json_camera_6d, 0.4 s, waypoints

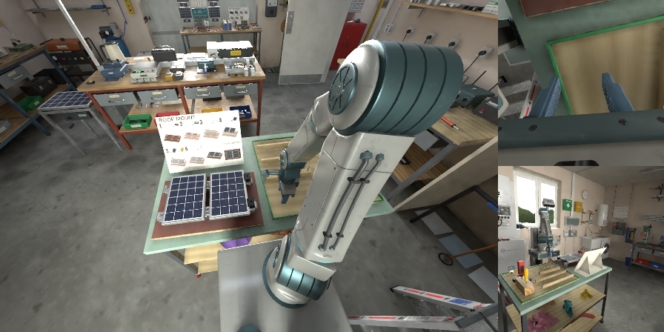R 143 124 712, 0 66 75, -4 -75 66, 53. Base. Camera 738, 0 -65 -76
{"arm": {"position": [0.143, 0.124, 0.712], "rotation": [-0.999, 0.031, -0.030, -0.043, -0.753, 0.657], "gripper": 0.053}, "base": [0.000, 0.000, 0.000]}

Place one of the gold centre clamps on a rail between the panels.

{"arm": {"position": [0.295, 0.118, 0.733], "rotation": [-0.998, -0.043, 0.037, 0.056, -0.752, 0.657], "gripper": 0.055}, "base": [0.000, 0.000, 0.000]}
